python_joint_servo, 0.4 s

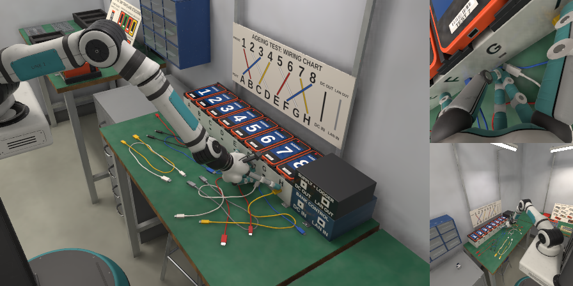R joints 35 65 82 101 25 50, 714 -339 17, 69 1 -72, -72 -1 -69, 0, tips 0 -9 149, 113 -36 129, 6 2 149, -6 2 150, -113 -37 129. Torso joints 737. Base. Camera 89 -1151 861, 42 71 -57, 86 -52 -1
arm.servo_j([0.619, 1.133, 1.435, 1.764, 0.430, 0.874])
arm.gripper.move(0.000)
arm.move_thumb(0.000, -0.009, 0.149)
arm.move_index(0.113, -0.036, 0.129)
arm.move_middle(0.006, 0.002, 0.149)
arm.move_ring(-0.006, 0.002, 0.150)
arm.move_little(-0.113, -0.037, 0.129)
torso.move(0.737)
base.move(0.000, 0.000, 0.000)

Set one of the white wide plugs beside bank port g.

arm.servo_j([0.629, 1.127, 1.431, 1.736, 0.433, 0.898])
arm.move_thumb(0.000, -0.003, 0.145)
arm.move_index(0.110, -0.036, 0.131)
arm.move_middle(0.001, 0.002, 0.148)
arm.move_ring(-0.001, 0.001, 0.149)
arm.move_little(-0.111, -0.036, 0.130)
